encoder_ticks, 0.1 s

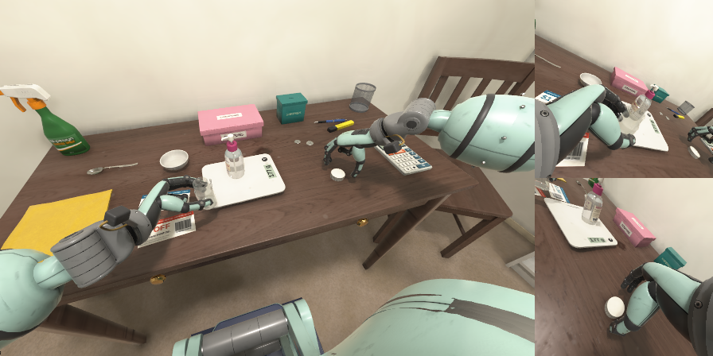R joints 66 83 -73 117 82 -48 4, 480 -351 42, -1 0 -100, 86 51 0, 68, tips 15 5 124, 24 88 126, 6 88 125, -10 40 66. L joints 45 55 -70 138 5 -44 133, 449 35 84, 16 -89 -43, -98 -18 1, 34, tips 16 -20 125, 24 -69 125, 6 -70 125, -10 -43 56. Torso joints 262. Camera 124 -23 448, 66 -19 -72, -28 -96 0
2794,2993,1223,3380,2976,1503,2099,68,15,5,124,24,88,126,6,88,125,-10,40,66,2558,2678,1251,3616,2109,1548,3565,34,16,-20,125,24,-69,125,6,-70,125,-10,-43,56,262

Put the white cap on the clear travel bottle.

2794,2993,1223,3380,2976,1503,2099,67,15,6,125,24,87,126,6,88,125,-10,40,66,2558,2678,1251,3616,2109,1548,3565,20,18,-40,120,22,-59,123,6,-61,122,-10,-43,56,262
